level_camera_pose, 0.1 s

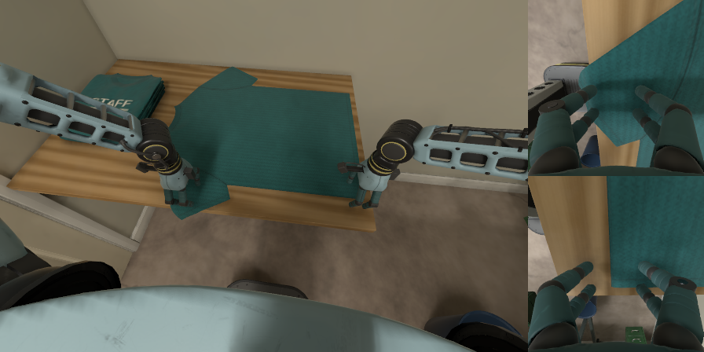R 271 538 278, 0 100 0, 13 0 99, 59, tips 19 -38 131, 19 37 131, -19 37 131, -19 -38 131. L -221 537 279, 0 100 0, 13 0 99, 49, tips 19 33 131, 19 -33 131, -19 -33 131, -19 33 131. Base. Head 8 58. Camera 1363, 0 85 53, 100 0 0
R568634319500600500513500599059t500500500i500500500m500500500r500500500 L445634320500600500513500599049t500500500i500500500m500500500r500500500 B500500500 E500500

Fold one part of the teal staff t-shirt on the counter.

R568635319500600500513500599059 L445635320500600500513500599050 E501500
